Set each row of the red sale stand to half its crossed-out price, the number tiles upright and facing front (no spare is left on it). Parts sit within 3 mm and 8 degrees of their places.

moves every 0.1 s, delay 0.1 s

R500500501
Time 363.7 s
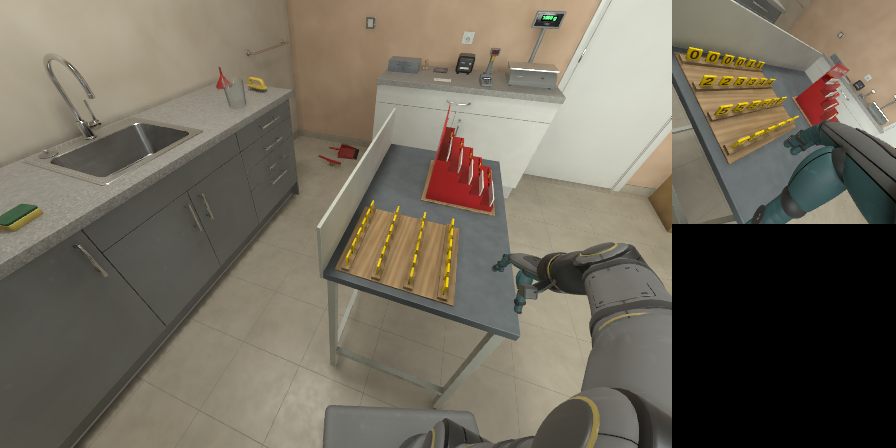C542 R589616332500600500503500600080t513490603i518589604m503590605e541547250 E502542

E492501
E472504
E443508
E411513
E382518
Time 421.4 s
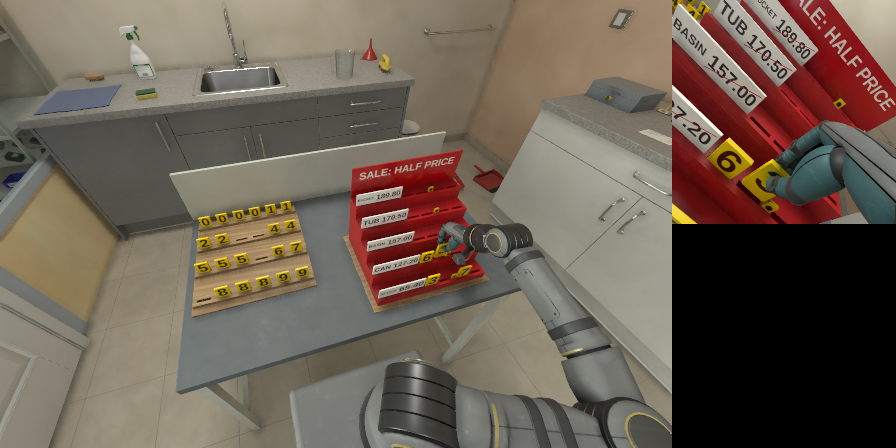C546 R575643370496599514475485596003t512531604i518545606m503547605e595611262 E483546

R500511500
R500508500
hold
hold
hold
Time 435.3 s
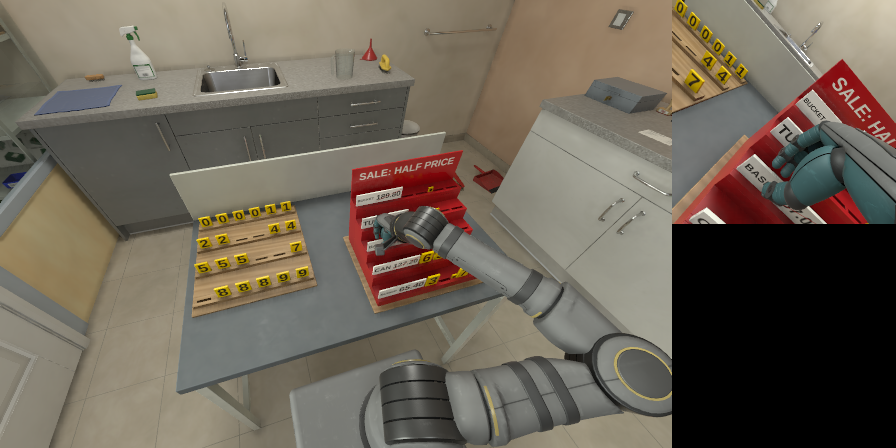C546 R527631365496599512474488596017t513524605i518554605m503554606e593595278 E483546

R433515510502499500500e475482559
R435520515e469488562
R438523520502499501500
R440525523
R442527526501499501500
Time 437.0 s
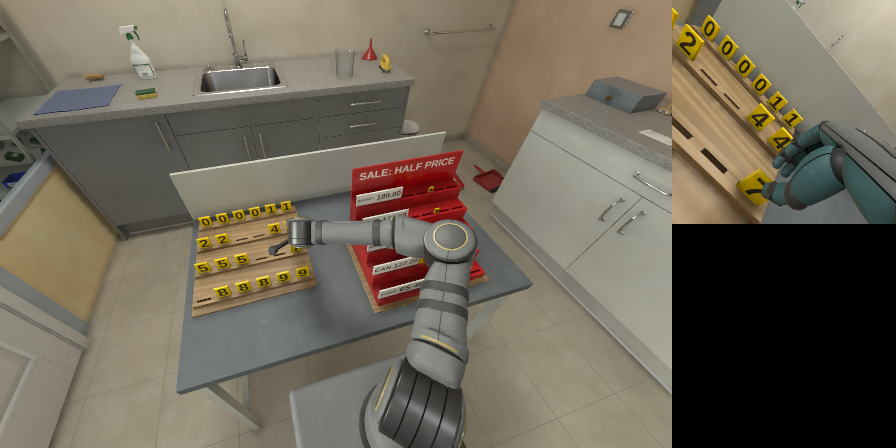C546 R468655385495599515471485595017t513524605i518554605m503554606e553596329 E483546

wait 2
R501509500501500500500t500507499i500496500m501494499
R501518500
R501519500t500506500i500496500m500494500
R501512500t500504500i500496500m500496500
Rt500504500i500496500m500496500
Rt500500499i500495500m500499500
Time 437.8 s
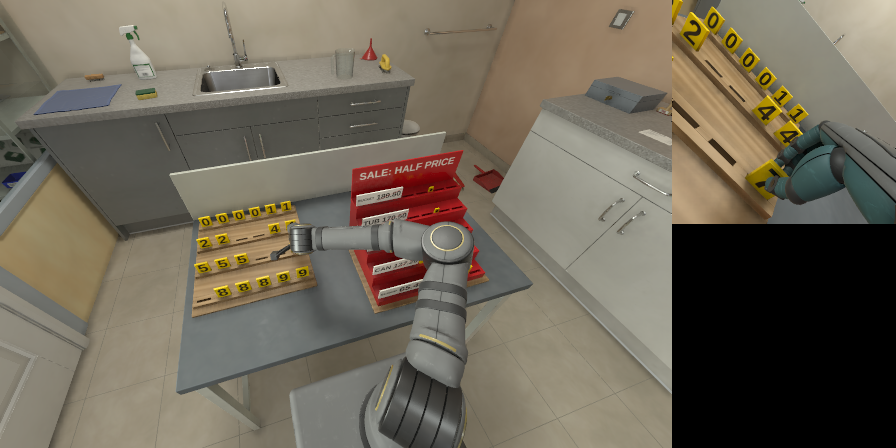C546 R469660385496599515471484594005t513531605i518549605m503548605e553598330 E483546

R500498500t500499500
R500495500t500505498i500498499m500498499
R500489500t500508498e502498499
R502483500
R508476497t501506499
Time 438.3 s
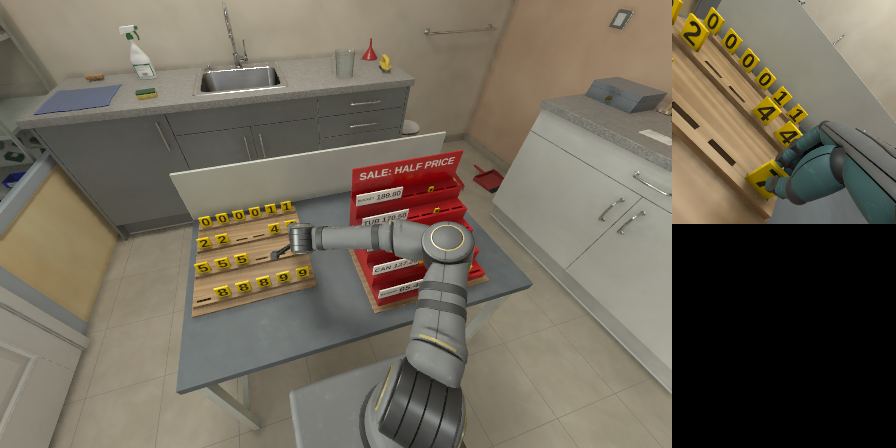C546 R469659385496599515471484594003t513531604i518547605m503547605e553598330 E483546

R516471494i499497499
R525466490t500504499
R533464487499500500500e532481476
R540462485e536482470
R545460484e538484465
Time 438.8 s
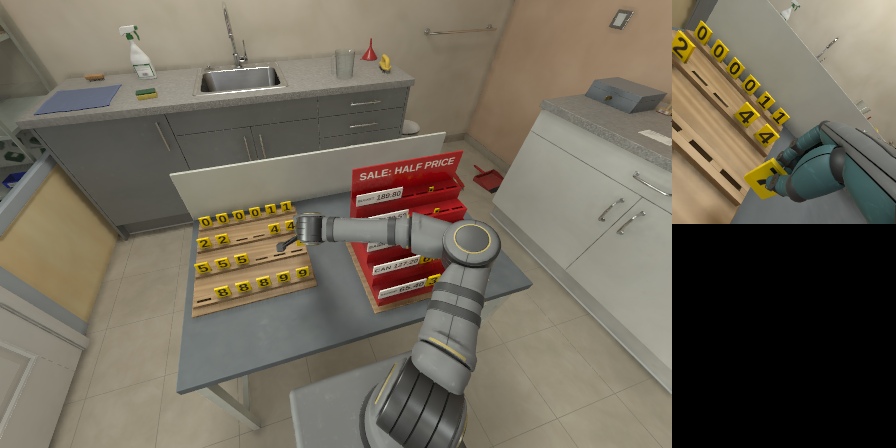C546 R476647382495599515471484594003t513532605i517548605m503547605e561591324 E483546

R550460484498500499500e540487460
R553461485
R557464486
R559467488498500499500
R563472492e532509453
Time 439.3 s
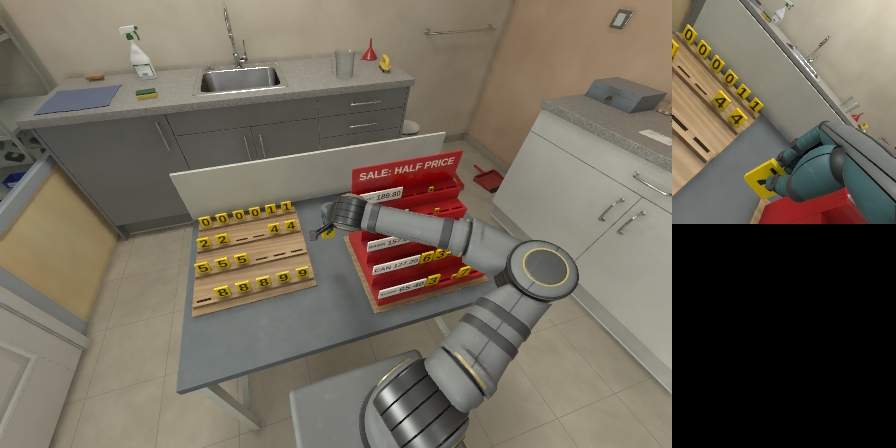C546 R497630376496599514471486595003t513532605i517548605m503547605e578586307 E483546

R565477495e528516456
R567483500498500500500e524520460
R568488503e519520464
R568494506498500499500e515520470
R568499508e511520476
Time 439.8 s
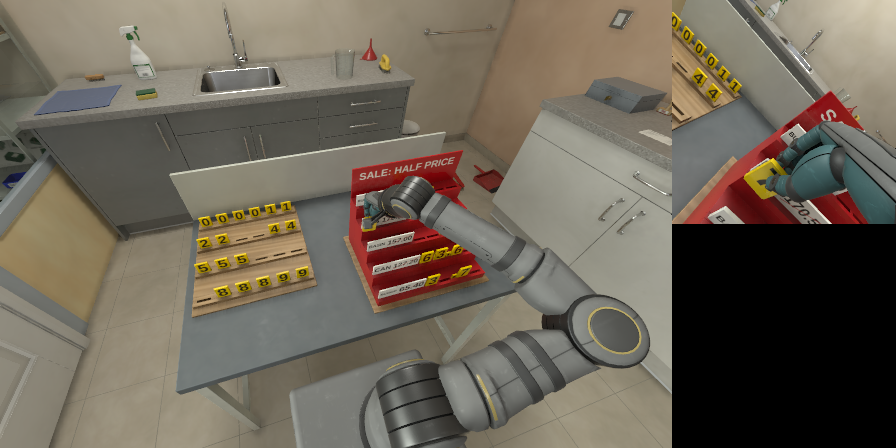C546 R526620374496599512471488595003t513532605i517548605m503547605e590592288 E483546

R565503510e508518481
R561507510499500499500e506518486
R552511509e504515491
R542514507499500500500e503514494
R527517504e503514493
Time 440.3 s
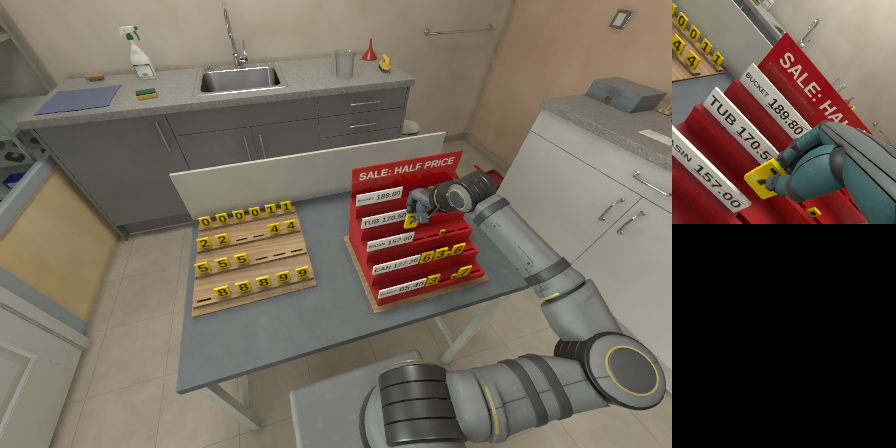C546 R553622378497599510471490595003t513532605i517548605m503547605e594600280 E483546

R515520501499501500500
R505519500
R501516500
R499510500500500499500
hold
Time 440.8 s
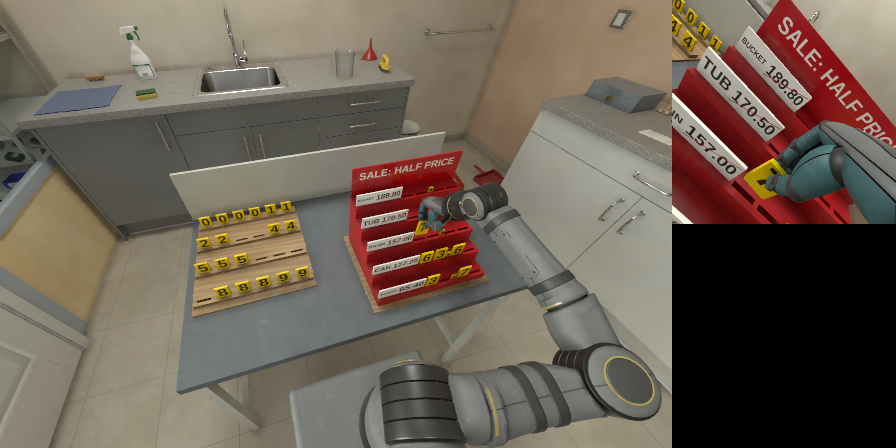C546 R561629378497600509471491595003t513532605i517548605m503547605e595605278 E483546

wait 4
R499500501
hold
hold
R499505502499496500500
R499509502498494499500
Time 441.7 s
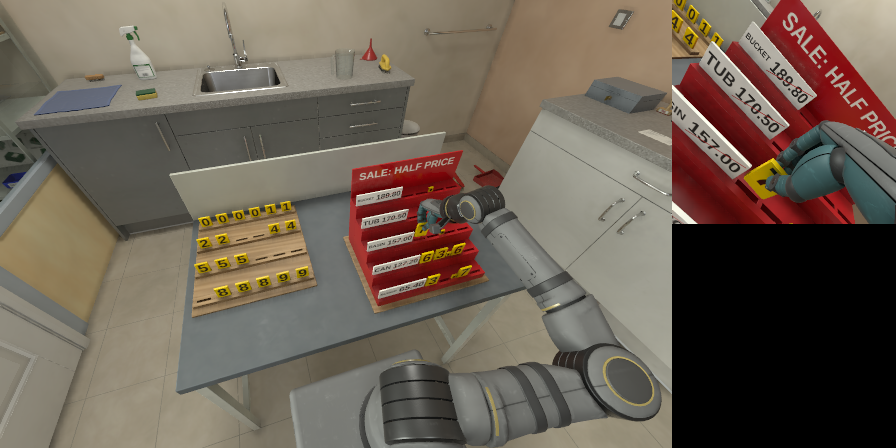C546 R560631378498600509471491595003t513532605i517548605m503547605e595605278 E483546

R499512502498494499500
R500511501
R500511501
R500511500
R499508500
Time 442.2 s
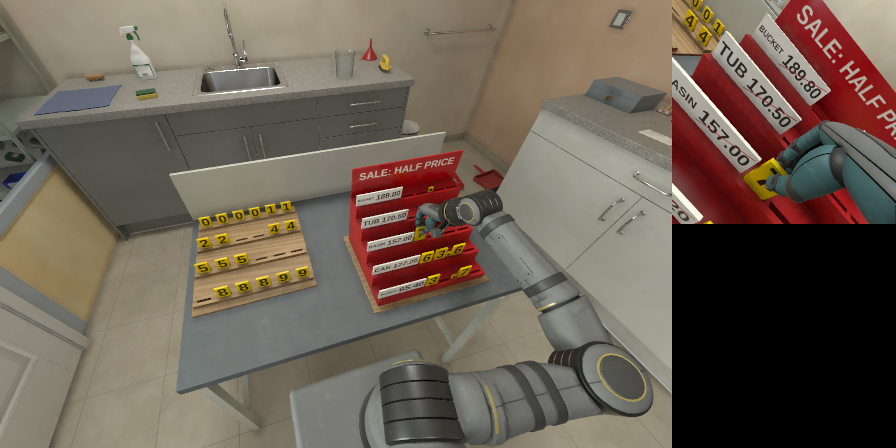C546 R560636379498600507465493593003t513532605i517548605m503547605e595607279 E483546

hold
hold
R500500501
hold
hold
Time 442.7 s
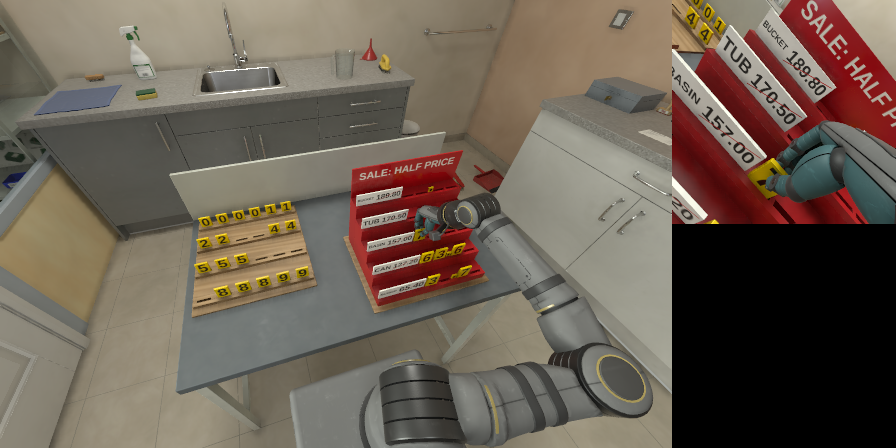C546 R560637379498600507465493593003t513532605i517548605m503547605e595607278 E483546

Rt499503499i500498499
R500501500t500501500i500499500m500499500
Rt500499500i500501500m500501500
R499500501t500498500i500502500m500502500
R499499501t500498500i500503500m500503500
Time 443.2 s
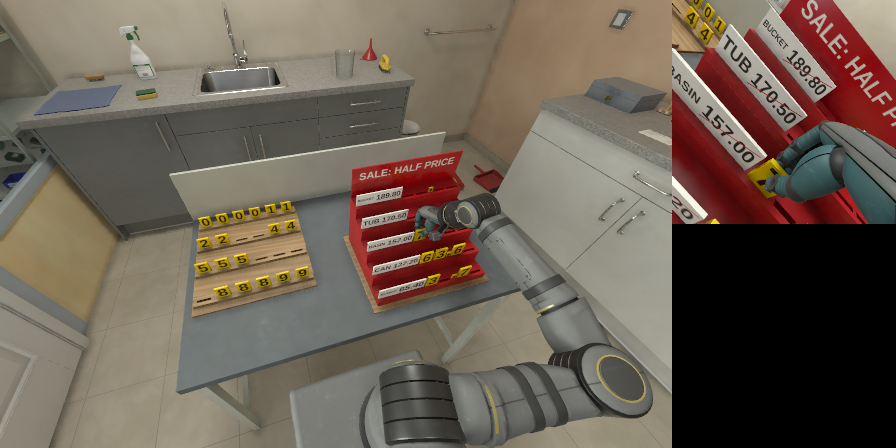C546 R560637379498600507465493593004t513531605i517548605m503548606e595608278 E483546

R500498500t500497500i500503500m500503500
R500496499t500494500i500505500m500506500e500501500
R500493499t500495500m500504500
R500488500i500502500
R498483499
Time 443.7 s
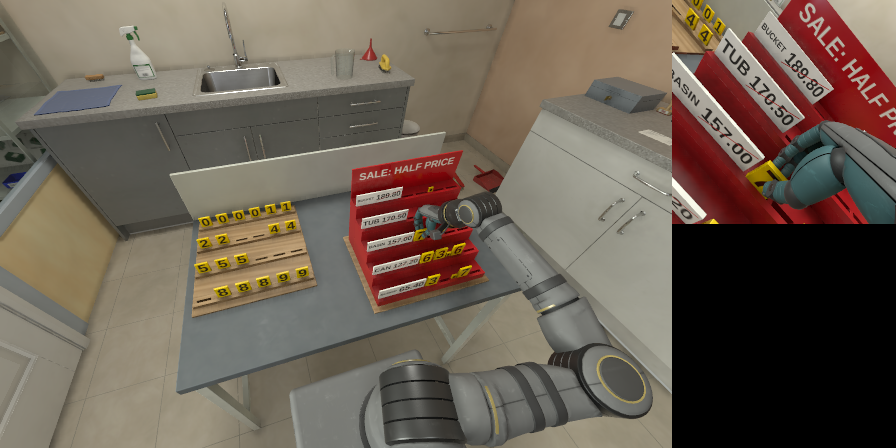C546 R560636378498600507465493593016t512525605i517554605m503554606e595608278 E483546

R488483496
R476486492e499491501
R461491488e499491501
R451495485e499490502
R443499483501501500500e498488505
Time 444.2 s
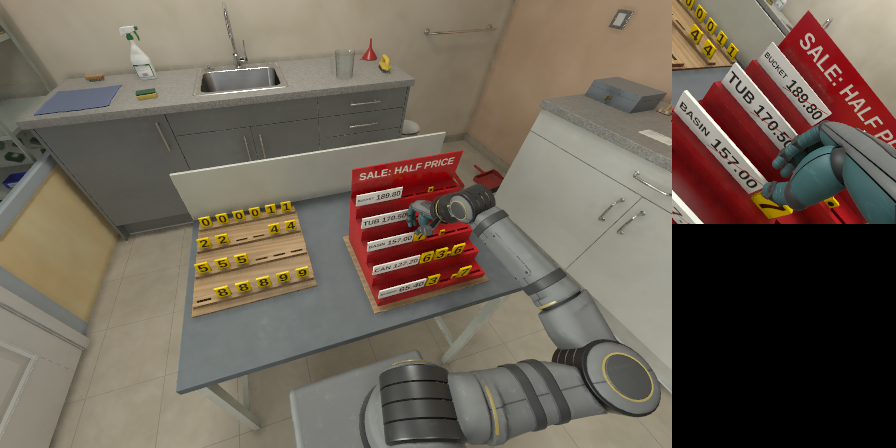C546 R551630375498600507465493593016t512524605i517554605m503554606e595604279 E483546

R438501481e497486509
R435504481501501501500e495484515
R434507481501501501500e492483522
R434511483502501501500e489482528
R434513484502501501500e485482535
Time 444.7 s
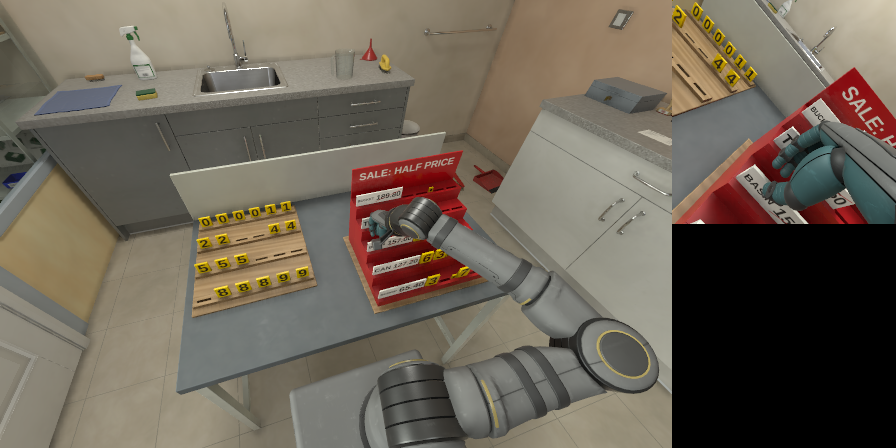C546 R524631367498600509467491594017t512524605i517554605m503554606e593597284 E483546

R434515486502501502500e480483542
R434517487e474484548
R434519488502501502500e466486552
R434521489e458490555
R435521489502502501500e452492554
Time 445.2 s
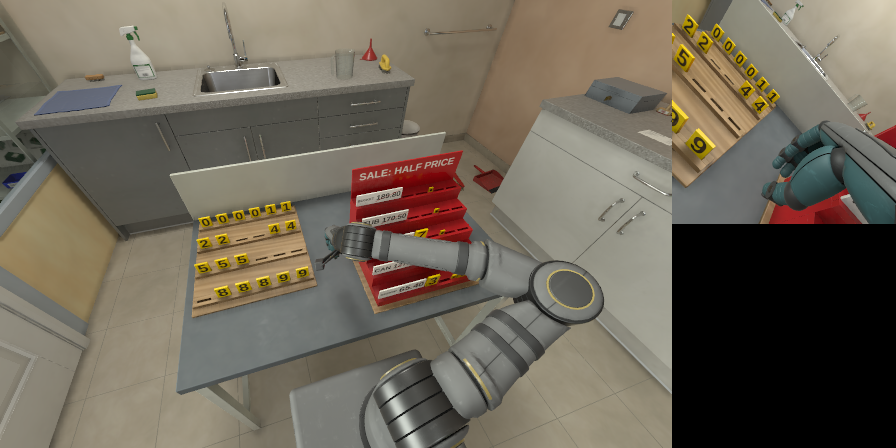C546 R495639361497599512468488594017t512524605i517554605m503554606e583590302 E483546

R435521490e445496552
R435522490502501501500e440500548
R435522490502501501500e436504542
R438522490e436508535
R442520491e439511527
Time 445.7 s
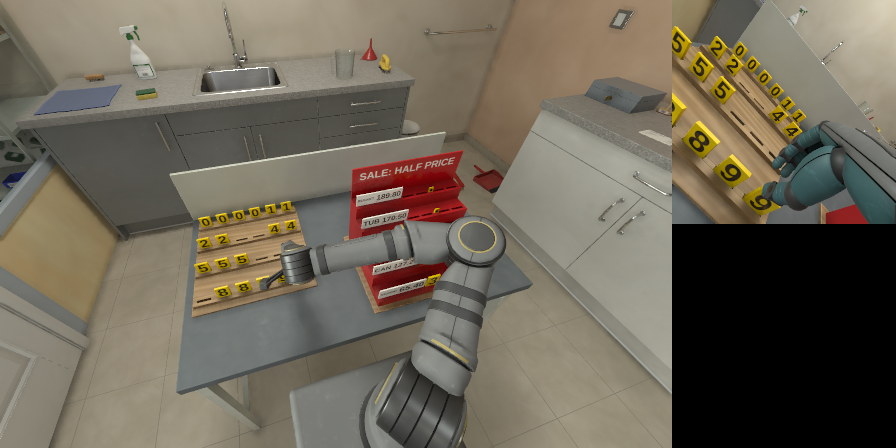C546 R467648356496599514471485594017t512524605i517554605m503554606e559588324 E483546

R450518493501500501500
R460514494
R475509496
hold
hold
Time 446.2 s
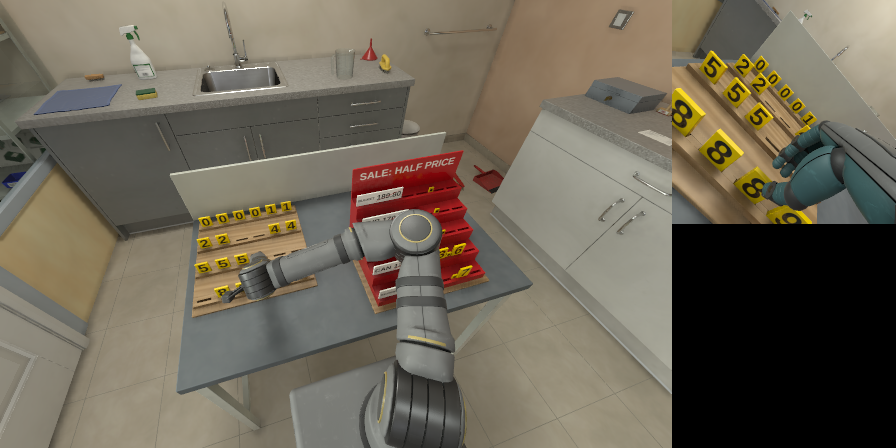C546 R449655354496599515471484594017t512524605i517554605m503554606e537592332 E483546

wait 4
R501499500
hold
hold
R501509500t500507500i500495500m500494500
R501517500
R501518500t500507500i500495500m500494500
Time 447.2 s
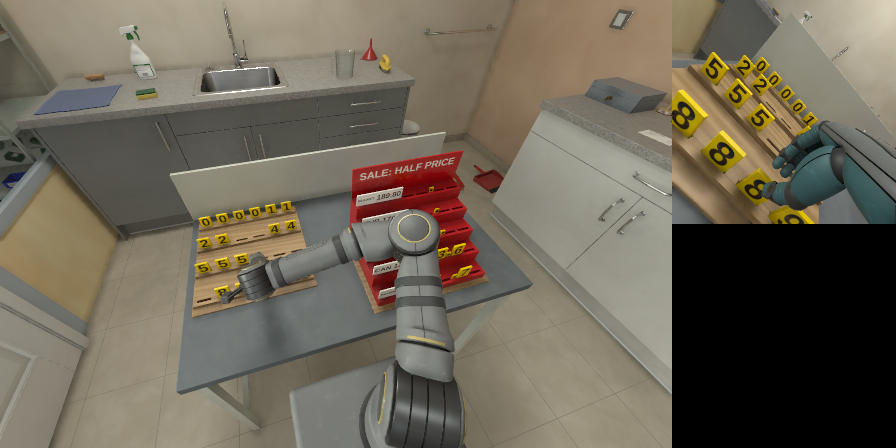C546 R449656353495599515471484594015t512525605i517553605m503553606e536593333 E483546

R501512500t500506500i500494500m500494500
Rt500506500i500495500m500494500
R501501500t500501499i500495500m500499499
R501498500t501507497i500497498m500498498
R501495501t501508497m500497498
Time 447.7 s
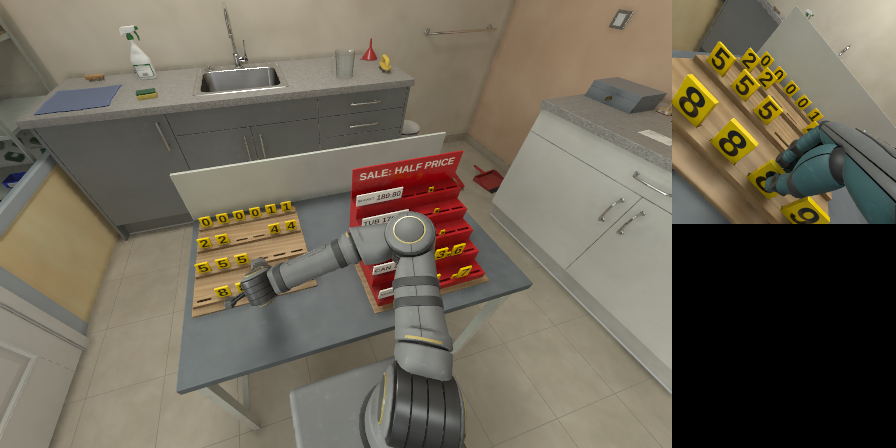C546 R449660353495599515471484594003t512531606i517547606m503546607e536594333 E483546

R500489501
R501483501e503495498
R503474500i500496499e508493497
R507467501
R515461502
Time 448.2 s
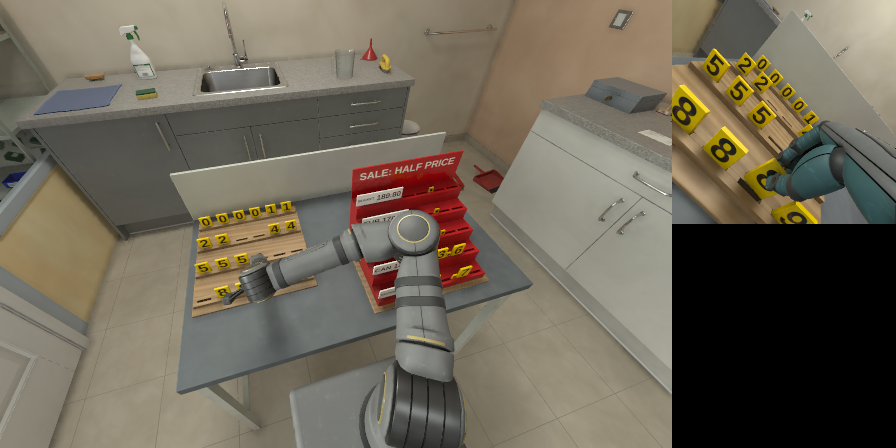C546 R449655353495599515471484594002t513532605i518548605m503546606e537592333 E483546

R525461505499501500500
R536463508
R545467510e549491480
R554470512e556497475
R559473513e558502470
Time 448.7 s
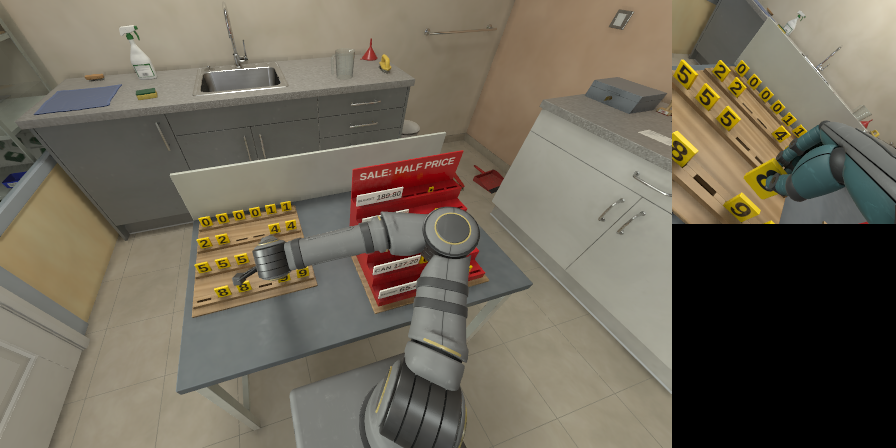C546 R461639356495599514472485595002t513532605i518547606m503546606e551586327 E483546

R563476515499500499500e557505465
R564479515e554510461
R565482516
R565484516499500500500
R566485516499500499500
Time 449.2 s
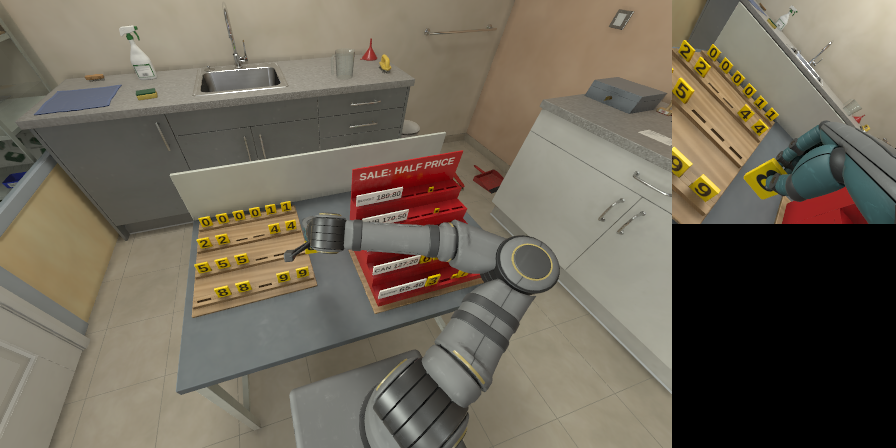C546 R487629362496599513471486595002t513532605i518547606m503546606e576589312 E483546

R566486516498500499500e532518458
R567487516e526521461
R567488517e521522465
R567490517t499506498e516519468
R567491517499500499500e512516473
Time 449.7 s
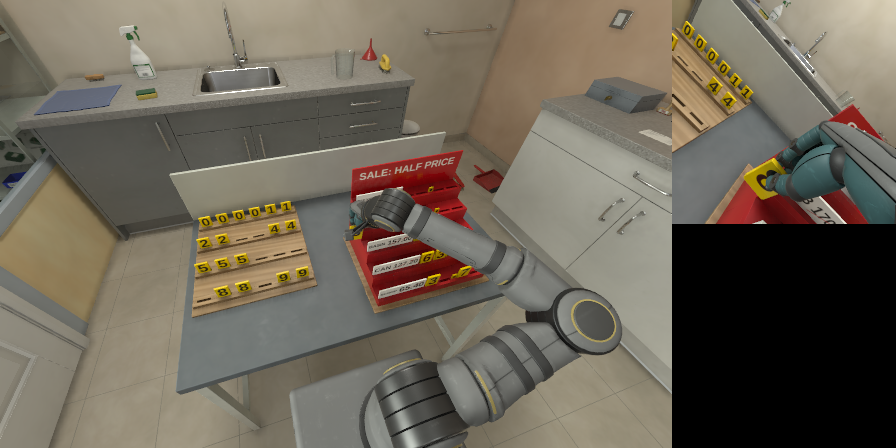C546 R516623369496599512471488595002t513532605i518547606m503546606e590597294 E483546

R567492516e509515477
R567493516499500499500e507514481
R566496516e504513488
R564498515499501499500e503511491
R559501514e502510494
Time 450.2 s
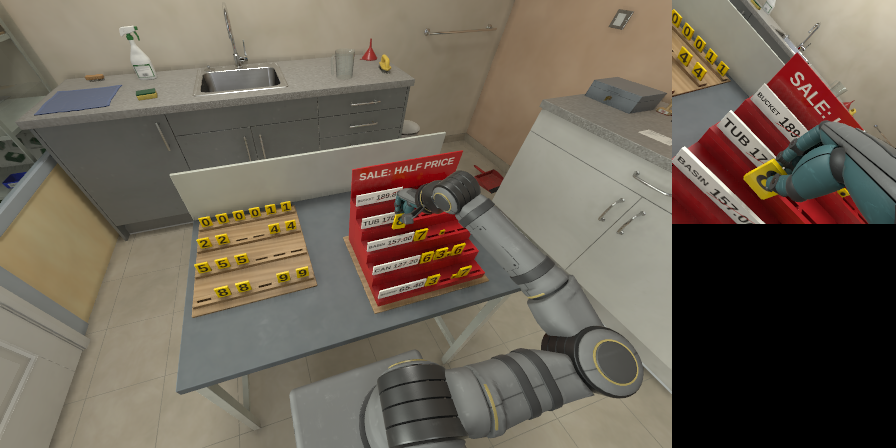C546 R546620376496599510471489595002t512532605i518547606m503546606e594604284 E483546

R554504513e501509498
R546509511499500499500
R537513508
R523519505
R512523502
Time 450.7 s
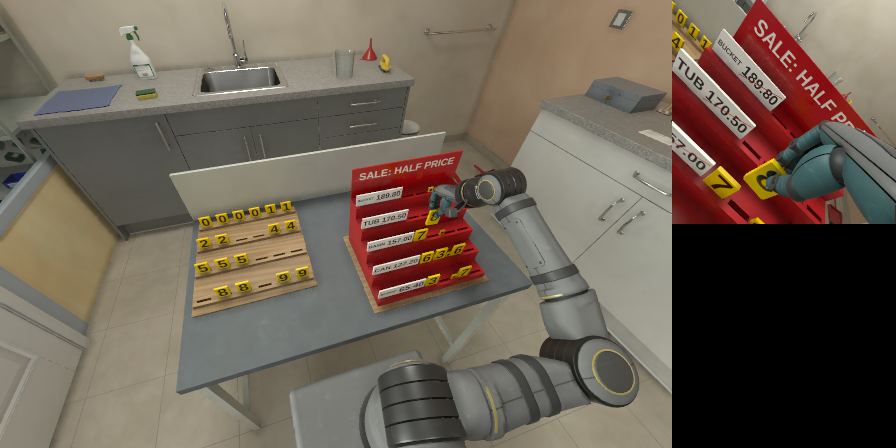C546 R568622381497600509471491595002t512532605i518547606m503546606e594608282 E483546

R504522500
R500517500
R499510500
R499505501
hold
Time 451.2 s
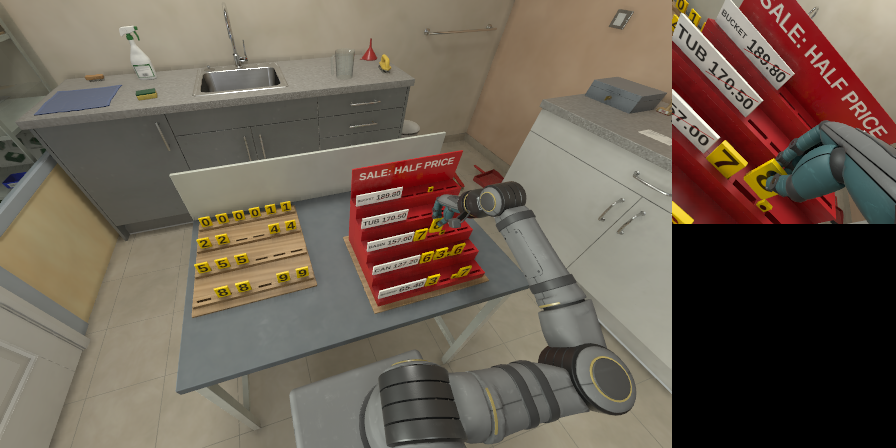C546 R571630382497600509471491595002t512532605i518547606m503546606e595612281 E483546

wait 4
R499500500
hold
hold
R499500501
hold
hold
R499504501500497498500
R499509500500495497500e499508503
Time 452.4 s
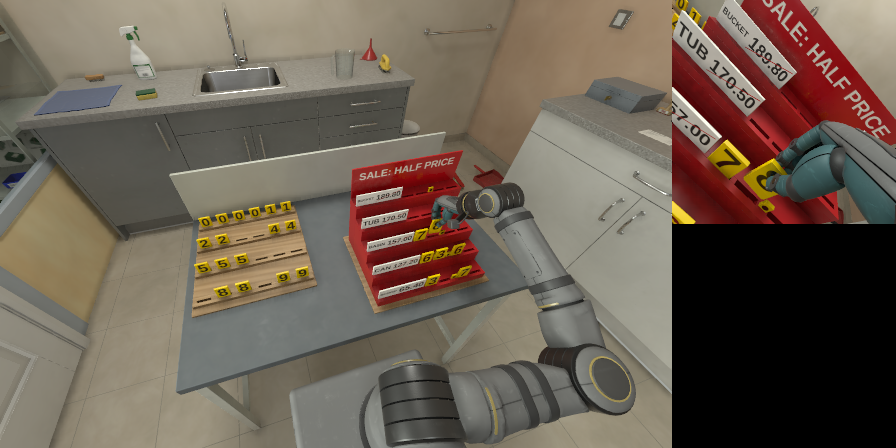C546 R571631382497600509471491595002t512532605i518547606m503546606e595612281 E483546

R499512500499495497500e499509503
R499512501e500506499
R500512501e500506499
R500511500e500505499
R500507500
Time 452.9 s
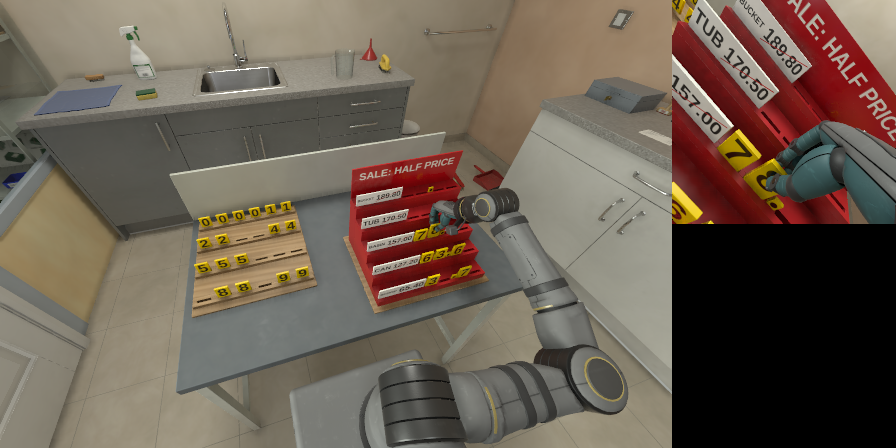C546 R571636382500600508466492594002t512532605i518547606m503546606e595614281 E483546

R499504500
hold
hold
hold
hold
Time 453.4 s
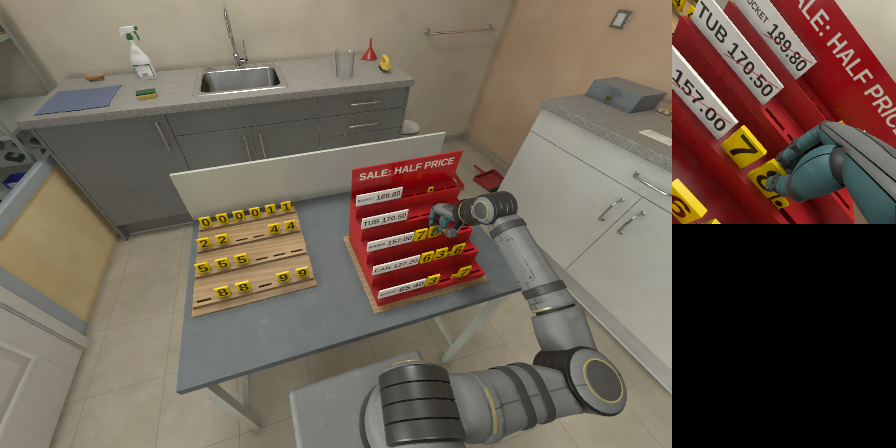C546 R571637382500600508466492594002t512532605i518547606m503546606e595616281 E483546

hold
hold
R500500501t500504499i500497499m501498499
R500501501t500501500i500499500m500499500
Rt500499500i500501500m500501500
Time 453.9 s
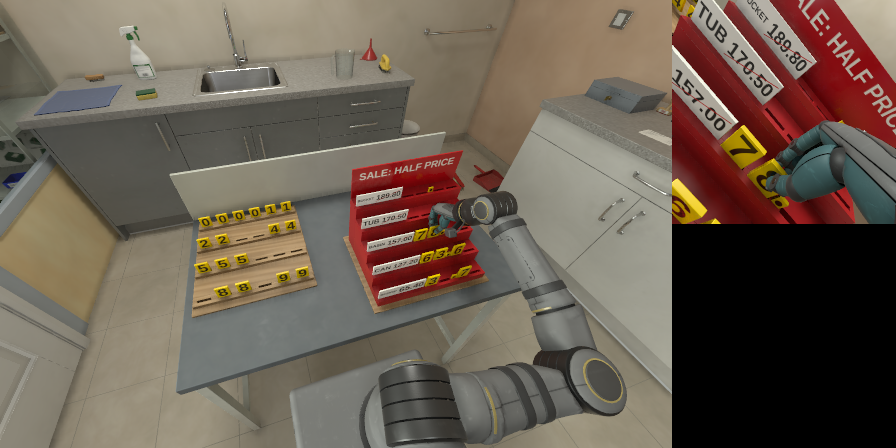C546 R571637382500600508466492594002t512532605i518547606m503546606e595616281 E483546

R500500500t500499500i500502500m500502500
R500499500t500498500i500503500m500503500
R500498500t500497500i500503500m500503500
R500495500t500494500i500506500m500507500
R500492499t500495499m500505499
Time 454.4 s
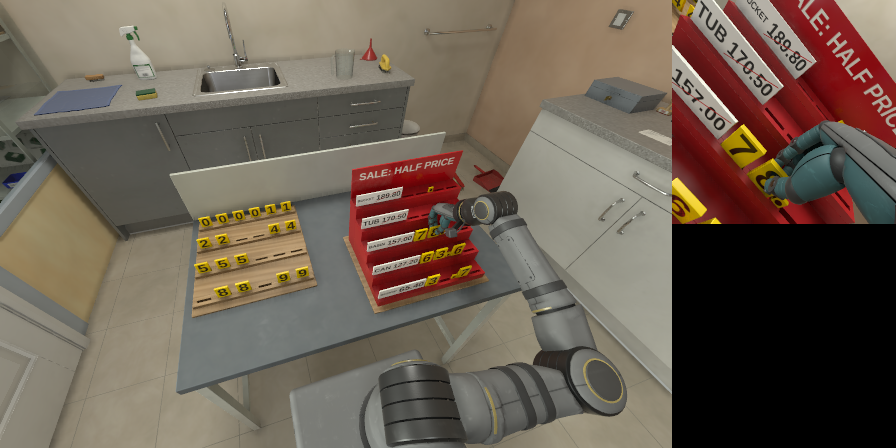C546 R571637382500600508466492594009t512528605i518550606m503550606e595616281 E483546

R499487499i500503499
R498484499i500501500
R489483497
R477485493
R463488488e501493499
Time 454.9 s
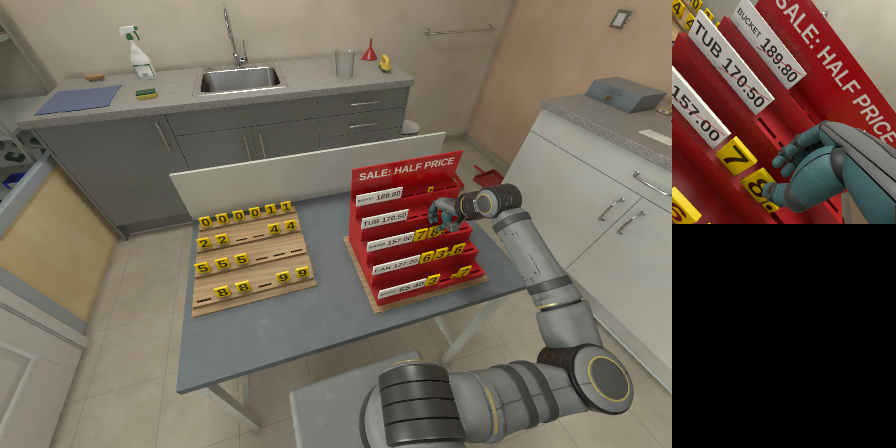C546 R569631381500600508466492594017t512524604i518555606m503554605e595613281 E483546

R454491485e500495500
R446494483499500500500
R440496482
R436499481498501500500e498485510
R434501482e496486517
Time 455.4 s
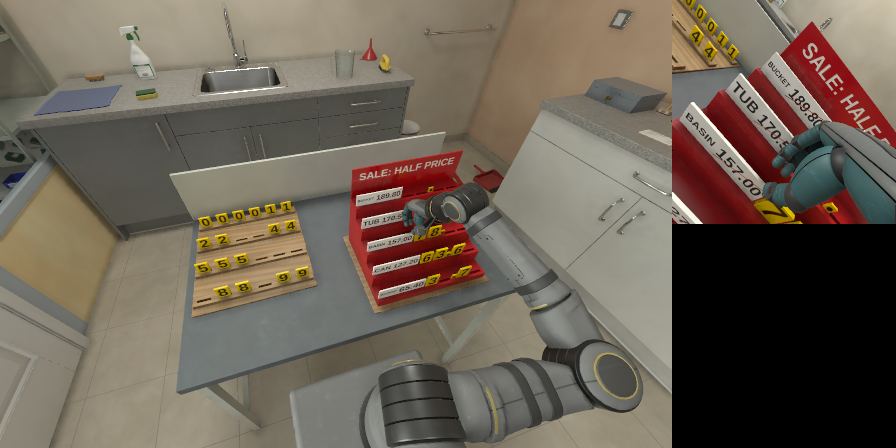C546 R548628374501600508466493594017t512524604i518555606m503554605e595608281 E483546

R433503483e493485524
R432504485499500501500e490484530
R432507488
R432509491499501501500
R432512495500501501500e475481546
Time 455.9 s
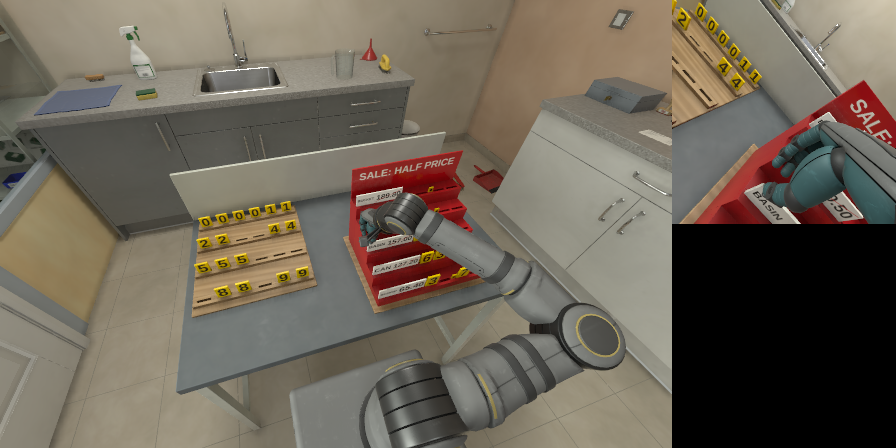C546 R518630367501600506467495594017t512524604i518555606m503554605e591601292 E483546

R432514498e469484549
R433515501501501502500e463489550
R433516502e458489548
R433517504502501502500e453493546
R434518505503500502500e449496542
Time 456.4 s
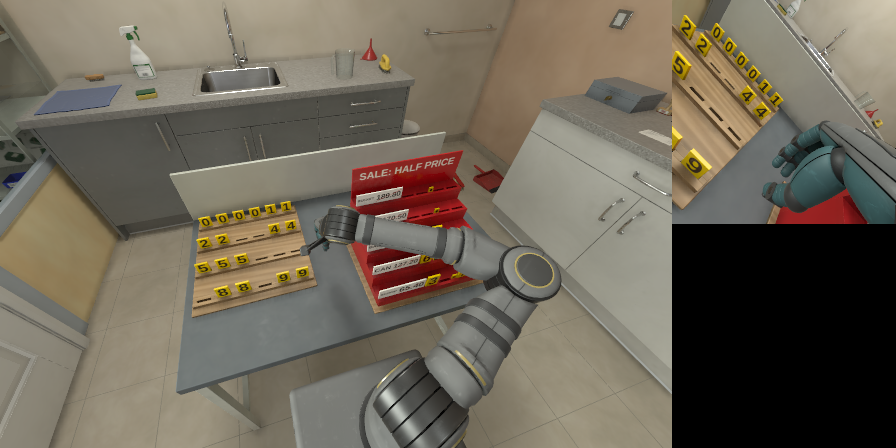C546 R489636366499600506469494595017t512524604i518555606m503554605e577594313 E483546

R434518507503501502500e444500539
R435519507503501502500e441504534
R435520508503501501500e439506529
R435520509503500501500e438511524
R437520509503500502500e439513518
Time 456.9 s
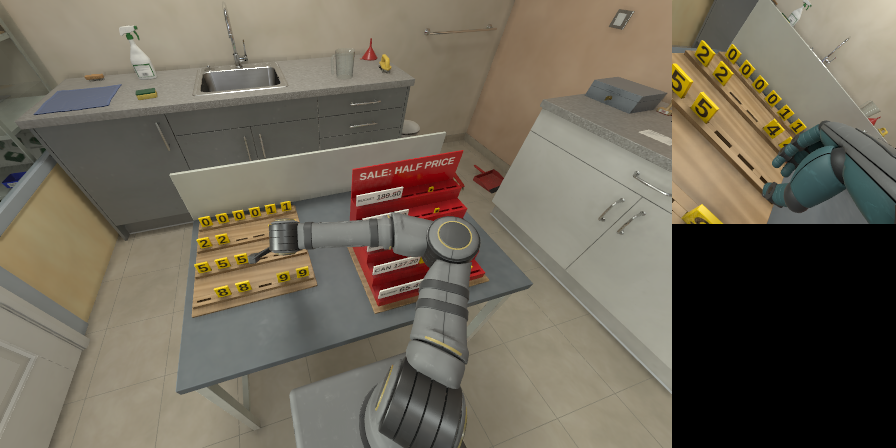C546 R460644369498599510470490595017t512524604i518555606m503554605e552593329 E483546

R440520509503500502500e443514512
R445518508503500502500e446515507
R450516508503500501500e450515503
R459514507
R468512506
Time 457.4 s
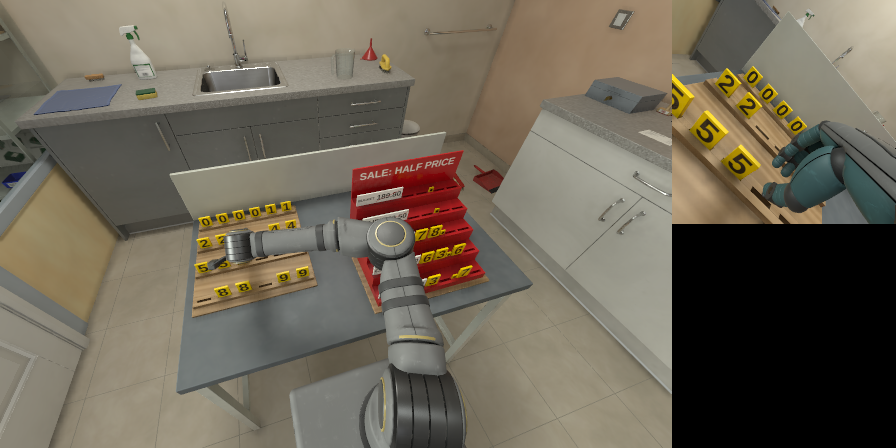C546 R435652372496599514471485595017t512524604i518555606m503554605e527599334 E483546

R481507504
R491503502
hold
hold
hold
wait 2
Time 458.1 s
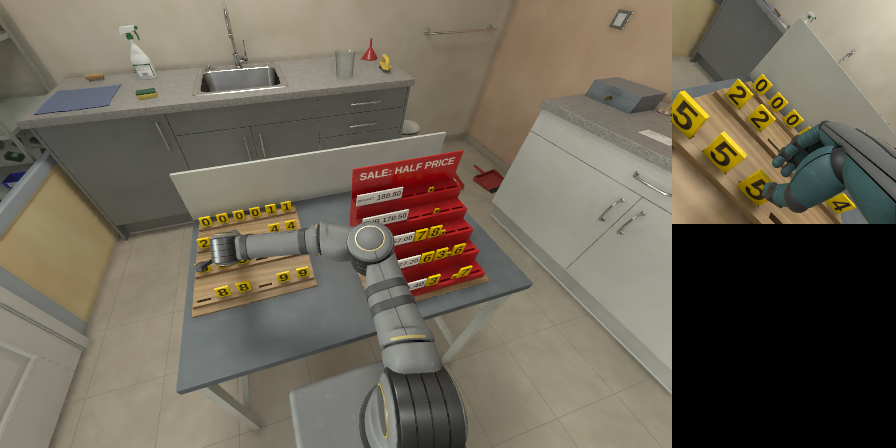C546 R428655373496599515471485594017t512524604i518555606m503554605e518602334 E483546

R502499500
hold
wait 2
R501509501500501501500t500502500i500496500m500497500
R501518501t500504500i500494500m500495500
R501519501i500494500
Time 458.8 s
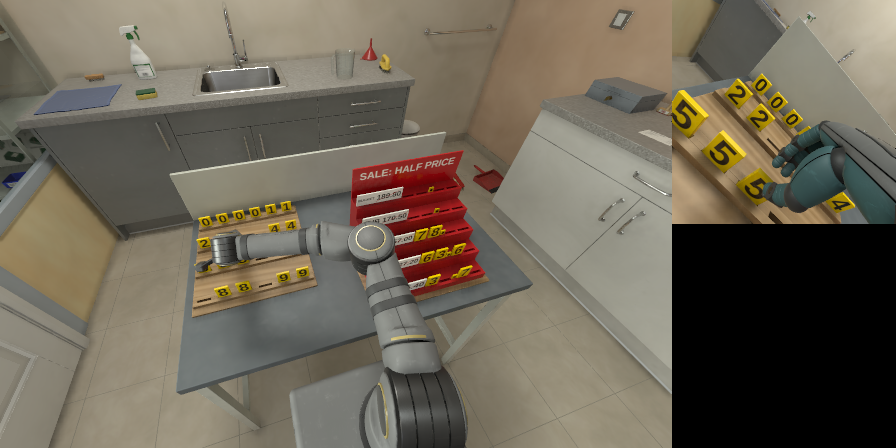C546 R428656373495599515471485594017t512524604i518554606m503554605e518602334 E483546

R501512500t500504500i500493499m500495500
R501505500t500504500i500494499m500495500
R501500500i500494500m500495500
R501497500t500499500i500498500m500495500
R501494500t500502499i499498499m500499499
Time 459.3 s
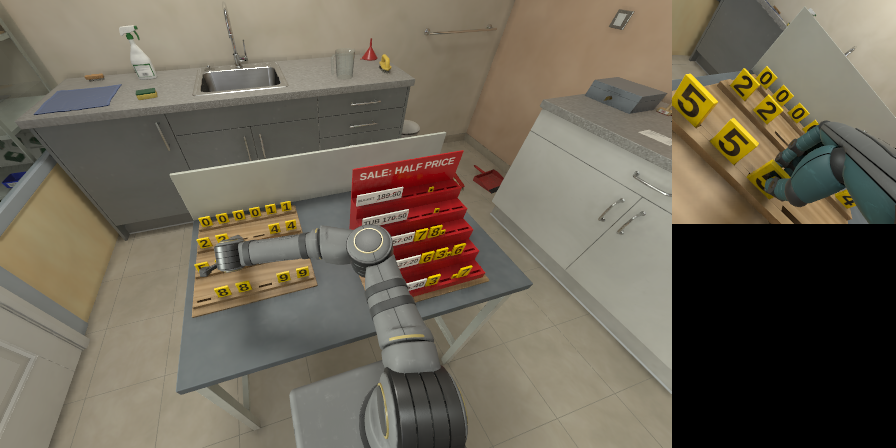C546 R428661373495599515472484595004t513529604i518546606m503546605e518604334 E483546

R501488500t501505499i499497498
R502483500t501507498i500500499e503495500
R512479500t501509498i500499499m501498500e513492501
R525476500t501508498i500499499e525489502
R540473499i500499499e539485501
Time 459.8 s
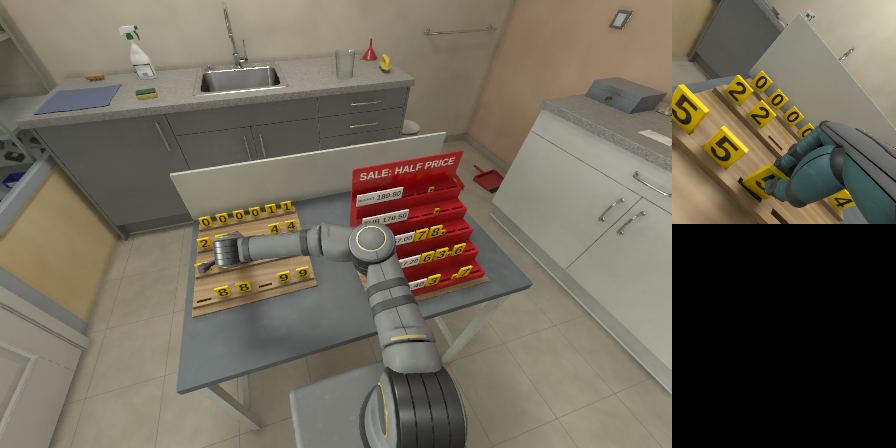C546 R430656373495599515472484595003t512529604i518543606m503545605e520602334 E483546

R550472499
R557472498
R561472498e559482488
R564473498499500499500e561486483
R565473498e561489478
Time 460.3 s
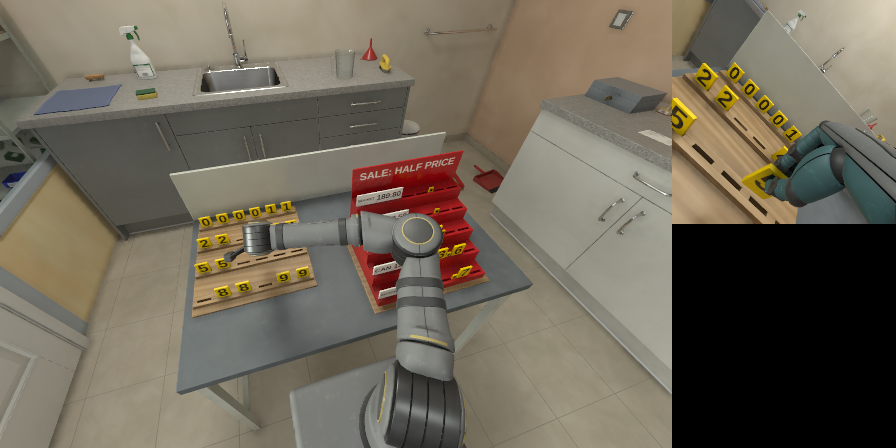C546 R450644373495599515472484595002t512529605i518543606m504545605e541594333 E483546

R566474499e559491473
R566475499499500499500e557494468
R567476500e554498464
R566477500498500499500e551502461
R567478500e547505458
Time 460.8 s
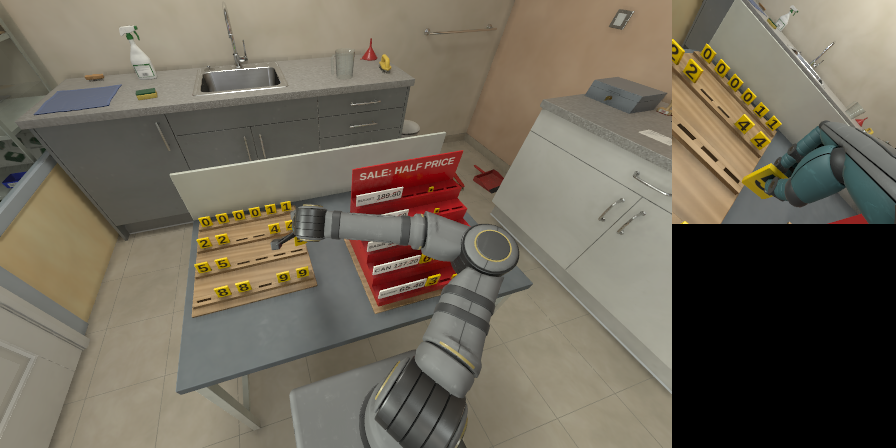C546 R478633372495599514471485595002t512529605i518543606m504545605e567591321 E483546

R567479501e542508456
R567480502e537511456
R567482504499500500500e531513457
R567484505498501499500e526514460
R568486507e520514464
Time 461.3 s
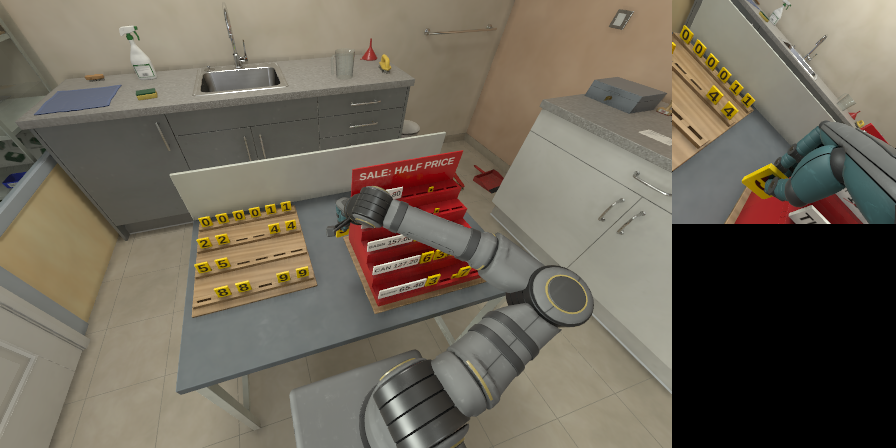C546 R508624373496599513471486595002t512529605i518543606m504545605e585595302 E483546

R568488509t502507498e516515468
R568490511499500499500e513515472
R568493511e509515478
R568495512e507513481
R568497513499500500500e505513486
